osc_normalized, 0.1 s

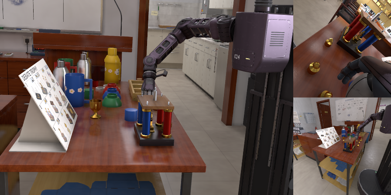R 308 -391 825, 0 1 -100, 46 89 1, 38, tips 12 14 104, 20 64 105, 6 64 105, -8 33 56, -18 33 50. Base. Camera 1051 1065 1245, -43 -87 -23, -90 43 5

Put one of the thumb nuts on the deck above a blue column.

[0.001, -0.003, -0.001, -0.004, -0.002, -0.002, 0.06, 0.000, 0.000, 0.000, 0.000, 0.000, 0.000, 0.000, 0.000, 0.000, 0.000, 0.000, 0.000, 0.000, 0.000, 0.000, 0.000, 0.000, 0.000]
